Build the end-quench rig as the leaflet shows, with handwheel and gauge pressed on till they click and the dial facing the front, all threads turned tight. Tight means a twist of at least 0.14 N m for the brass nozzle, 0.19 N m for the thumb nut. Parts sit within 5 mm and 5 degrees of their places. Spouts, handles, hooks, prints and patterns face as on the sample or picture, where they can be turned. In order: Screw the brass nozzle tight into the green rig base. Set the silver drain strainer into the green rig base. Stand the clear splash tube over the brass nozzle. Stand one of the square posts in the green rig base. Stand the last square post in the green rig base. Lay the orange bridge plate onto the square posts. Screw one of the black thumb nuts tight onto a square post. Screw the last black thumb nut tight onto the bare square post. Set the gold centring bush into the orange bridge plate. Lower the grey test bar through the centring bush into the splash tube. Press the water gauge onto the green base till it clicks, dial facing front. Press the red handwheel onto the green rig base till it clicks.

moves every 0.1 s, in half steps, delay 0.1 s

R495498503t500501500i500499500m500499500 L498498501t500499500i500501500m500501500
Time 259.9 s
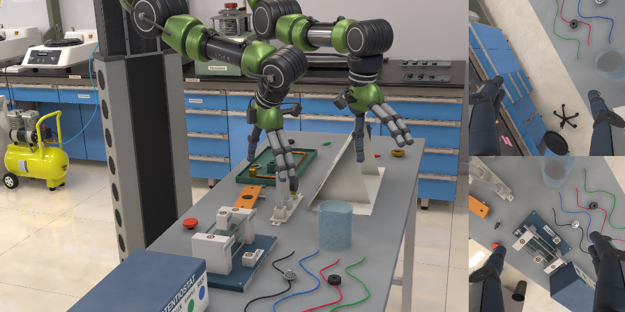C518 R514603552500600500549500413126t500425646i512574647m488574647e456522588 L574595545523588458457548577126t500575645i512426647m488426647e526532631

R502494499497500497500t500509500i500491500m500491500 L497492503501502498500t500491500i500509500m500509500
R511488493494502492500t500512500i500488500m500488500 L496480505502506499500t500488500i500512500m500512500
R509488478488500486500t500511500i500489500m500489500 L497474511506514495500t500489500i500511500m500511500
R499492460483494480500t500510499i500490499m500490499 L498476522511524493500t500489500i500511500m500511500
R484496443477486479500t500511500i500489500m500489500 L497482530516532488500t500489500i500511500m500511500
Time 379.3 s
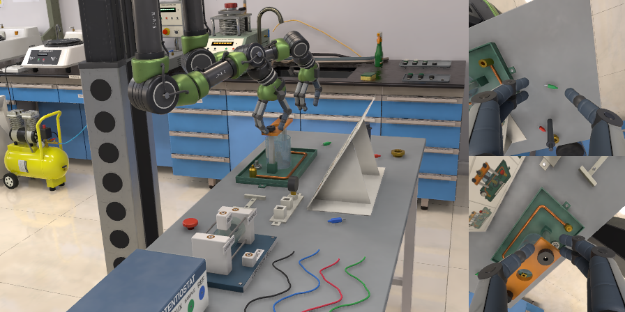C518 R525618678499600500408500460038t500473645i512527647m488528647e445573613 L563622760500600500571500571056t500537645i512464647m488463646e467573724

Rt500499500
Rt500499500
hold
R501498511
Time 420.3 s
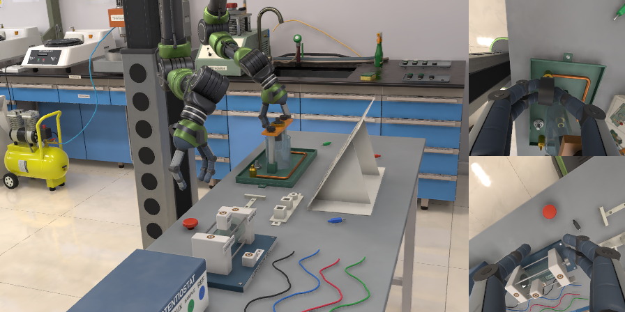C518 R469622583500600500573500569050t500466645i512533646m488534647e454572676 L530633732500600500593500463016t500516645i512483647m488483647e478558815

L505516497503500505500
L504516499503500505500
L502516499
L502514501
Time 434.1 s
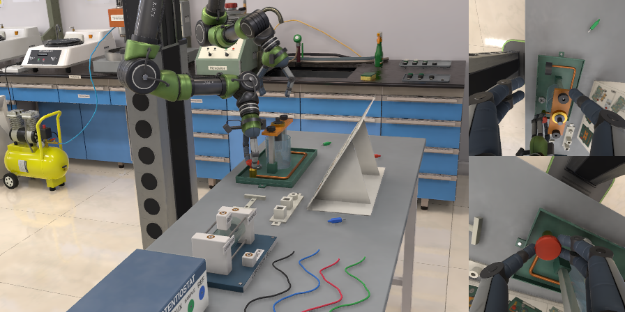C518 R508644674501600500485500599030t500477644i512524646m488523646e430568653 L530602731497600501593504464070t500544645i512457647m488457646e476559812

hold
R498512499
R498504499
R500500500
R499496502
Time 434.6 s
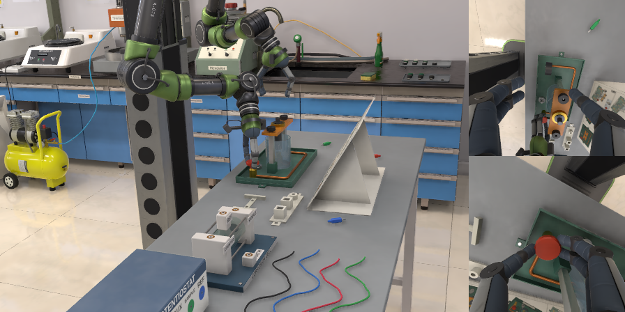C518 R508644674501600500485500599030t500476644i512524645m488523646e430568653 L530602731497600501593504464070t500544645i512457647m488457646e476559812

R499496502
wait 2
Rt500523490i500482494m500482494
Rt500508498i500494499m500494499
Rt500499500i500501500m500501500
Rt500498500i500502500m500502500
R500500500t500498500i500503500m500503500
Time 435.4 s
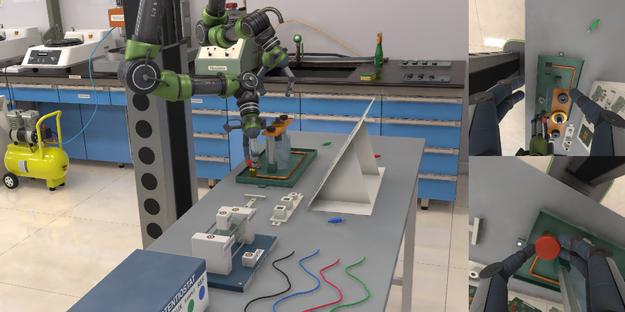C518 R508643674500600500485500599033t500474645i512525646m488524646e430568653 L530602731496600501593504464070t500544645i512457647m488457646e477559812

Rt500497500i500504500m500504500
Rt500493500i500507500m500508500
R498500499t500493500
hold
hold
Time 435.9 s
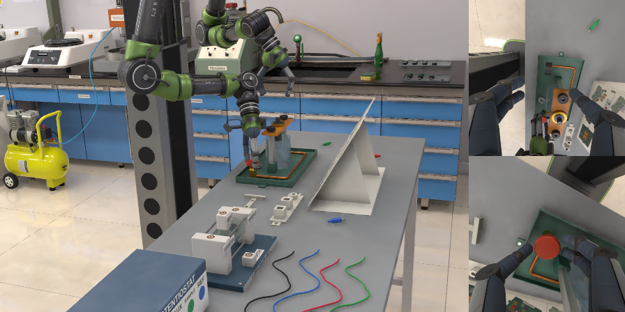C518 R508643674500600500485500599046t500468645i512531646m488531646e430568653 L530602731496600501593504464070t500544645i512457647m488457646e476559812

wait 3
Rt500500501
R500496500i500501501
R500482500
R500464500t500496500i500505500m500505500
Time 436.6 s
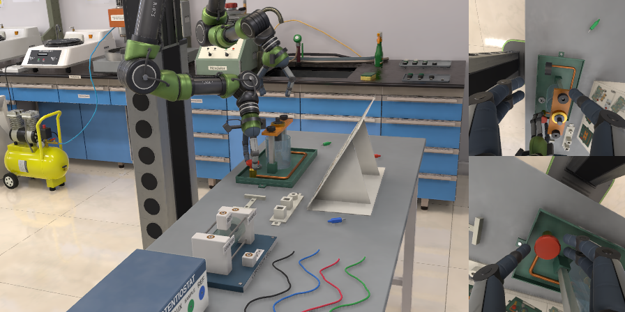C518 R508643674500600500485500599051t500465646i512533646m488533646e430568653 L530602731496600501593504464070t500544645i512457647m488457646e476559812

R498436499t500487500i500513500m500513500
R498412499t500481500i500519500m500519501
R498394499m500516500
R500388500
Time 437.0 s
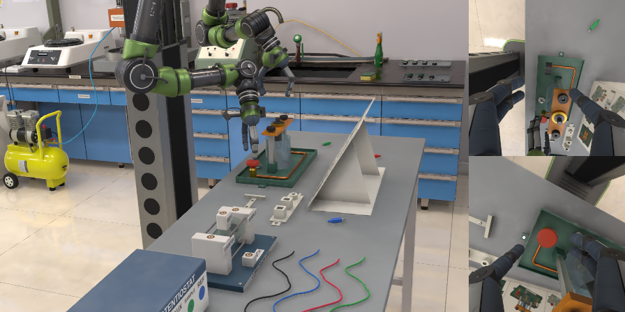C518 R508632674501600500485500599078t500452646i512547647m488547647e429567652 L530602731496600501593504464070t500544645i512457647m488457646e476559812

R502400501
R504418501501498498500
R502456501500500500500
R498488499
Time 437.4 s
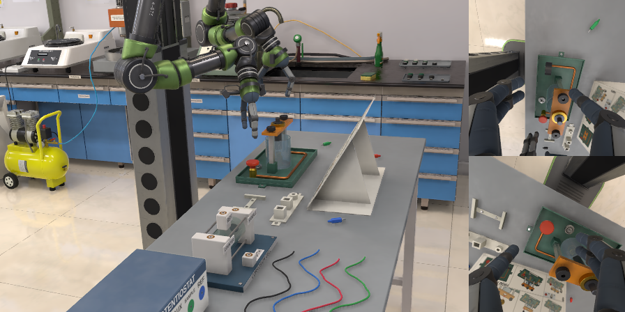C518 R508616674501600501485500599089t500446646i512553647m488553646e428567652 L530602731496600501593504464070t500544645i512457647m488457646e476559812

R496506499
hold
hold
hold
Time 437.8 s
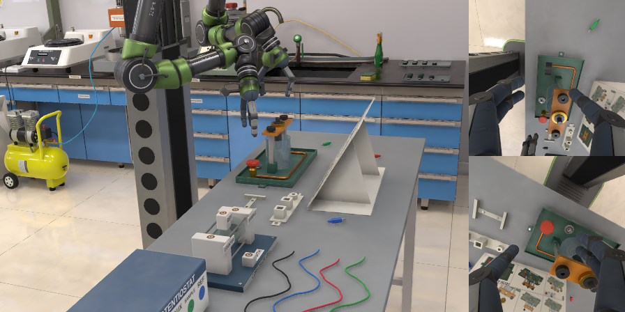C518 R508615674501600500485500599090t500446646i512553647m488553646e428567652 L530602731496600501593504464070t500544645i512457647m488457646e476559812

hold
hold
hold
hold
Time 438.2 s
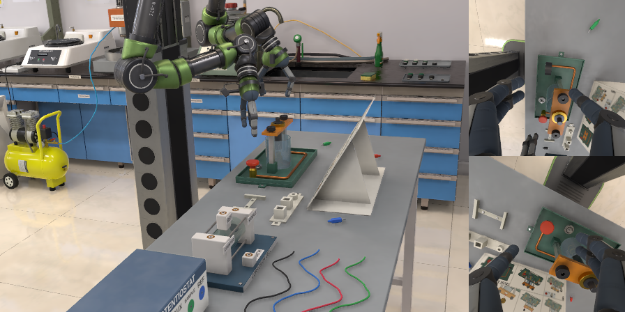C518 R508616674501600500485500599090t500446646i512553647m488553646e428567652 L530602731496600501593504464070t500544645i512457647m488457646e476559812

hold
hold
hold
hold
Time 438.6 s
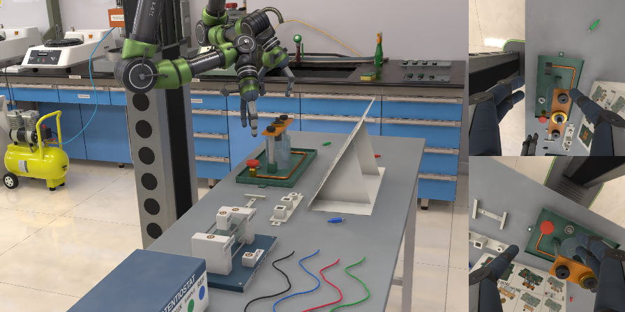C518 R508616674501600500485500599090t500446646i512553647m488553646e428567652 L530602731496600501593504464070t500544645i512457647m488457646e476559812

done
